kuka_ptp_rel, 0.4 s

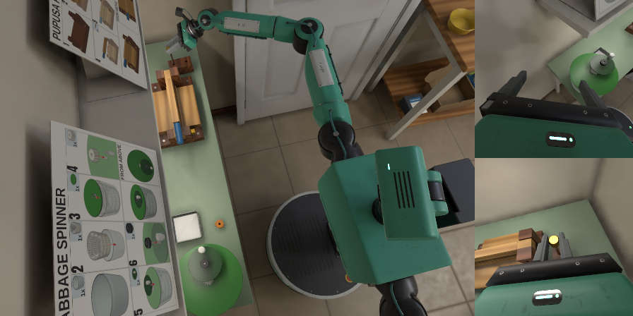R joints 73 98 -78 70 -49 38 -43, 535 -840 154, 84 -1 -54, -4 -100 -4, 21. L joints 67 53 -27 119 -100 88 3, 577 252 325, 63 -44 -64, -70 -69 -21, 110. Torso joints 576. Base. Camera 449 59 1190, -6 -34 -94, -97 23 -2

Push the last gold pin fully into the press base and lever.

R: PTP_REL {A1 2.20, A2 1.88, A3 0.63, A4 1.16, A5 -3.99, A6 5.71, A7 23.78}
R: GRIP(0.0)
L: PTP_REL {A1 -0.05, A2 0.03, A3 0.03, A4 0.01, A5 0.01, A6 -0.03, A7 -0.02}
